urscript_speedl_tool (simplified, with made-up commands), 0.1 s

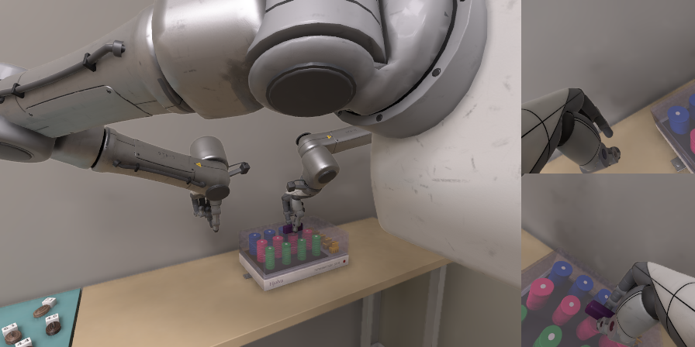R 89 342 822, -1 100 2, -42 -2 91, 2, tips 16 37 133, 17 62 135, 7 49 68, -11 47 60. L -137 300 745, 9 100 3, 47 -1 -88, 7, tips 16 -34 134, 17 -68 135, 7 -47 80, -11 -43 71. Base. Camera 466, -1 21 98, 100 2 0

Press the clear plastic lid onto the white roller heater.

right: speedl(in_tool([0.001, -0.010, 0.010, 0.00, 0.00, 0.00]), a=5)
right: rq_move(250)
right: set_thumb([0.000, 0.000, 0.000])
right: set_index([0.000, 0.020, 0.000])
right: set_middle([0.000, 0.000, 0.000])
right: set_ring([0.000, 0.000, 0.000])
left: speedl(in_tool([0.000, 0.004, -0.003, 0.00, 0.00, 0.00]), a=5)
left: rq_move(237)
left: set_thumb([0.000, 0.000, 0.000])
left: set_index([0.000, 0.000, 0.000])
left: set_middle([0.000, 0.000, 0.000])
left: set_ring([0.000, 0.000, 0.000])
set_base([0.000, 0.000, 0.00])
